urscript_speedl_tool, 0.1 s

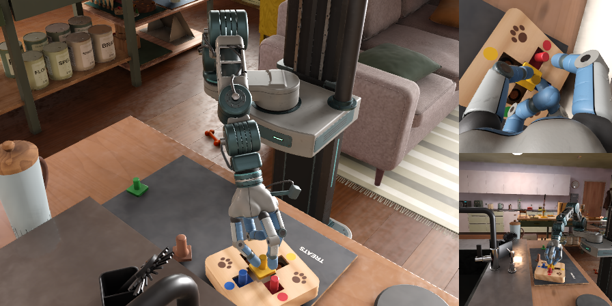R 73 838 760, 17 83 -53, -91 -6 -40, 13, tips 0 -18 157, 48 0 158, 0 14 159, 23 0 98. Camera 1712, 0 59 81, 100 0 0

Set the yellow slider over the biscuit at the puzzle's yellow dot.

speedl(in_tool([-0.030, -0.002, 0.040, 0.00, 0.00, 0.00]), a=5)
rq_move(255)
set_thumb([0.000, 0.000, 0.000])
set_index([0.000, 0.000, 0.000])
set_middle([0.000, 0.000, 0.000])
set_ring([0.000, 0.000, 0.000])
